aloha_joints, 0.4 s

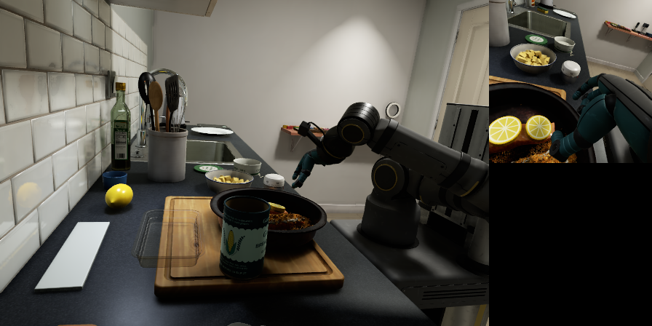R joints -106 90 -119 135 37 76 85, 334 -6 107, 44 -17 -88, -35 -94 0, 38, tips 12 5 95, 13 74 96, 5 37 62. Torso joints 521. Base. Camera 604 654 314, -21 -95 -24, -98 20 9
[-1.843, 1.568, -2.071, 2.356, 0.653, 1.333, 1.487, 0.47, 0.012, 0.005, 0.095, 0.013, 0.074, 0.096, 0.005, 0.037, 0.062, 0.521, 0.000, 0.000, 0.000]

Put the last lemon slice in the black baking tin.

[-1.932, 1.740, -2.373, 2.454, 0.500, 1.547, 1.304, 0.47, 0.013, 0.004, 0.095, 0.013, 0.074, 0.096, 0.005, 0.037, 0.063, 0.520, 0.000, 0.000, 0.000]
